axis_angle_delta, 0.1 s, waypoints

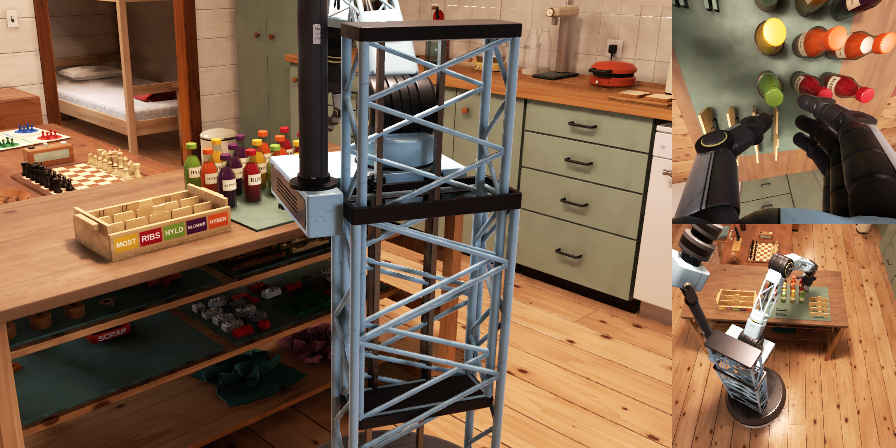R 839 -80 1007, 18 8 -98, 90 40 20, 30, tips 0 -28 176, 30 25 178, 0 26 178, -30 25 178. Base. Camera -1354 562 1464, 90 -28 -33, -30 -96 0

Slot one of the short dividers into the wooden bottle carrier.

position: 3.5 -6.6 -3.7; rotation: 0.79 -0.25 0.56 0.4; gripper: 3.1; thumb: 0.0 0.0 0.0; index: 0.0 0.0 0.0; middle: 0.0 0.0 0.0; ring: 0.0 0.0 0.0
base: 0.0 0.0 -0.1
